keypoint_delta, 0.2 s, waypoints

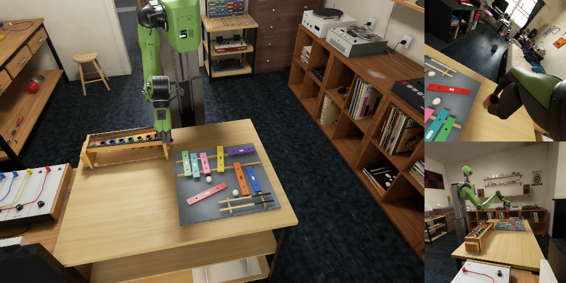R -199 697 772, -1 100 1, 6 1 -100, 14, tips 15 26 124, 15 66 125, 7 46 63, -10 43 56. Base. Camera 981, -2 68 74, 100 3 0

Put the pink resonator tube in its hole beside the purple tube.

R500500500501500486499500513t506539482i507461480m500499501r500500500 B500500499
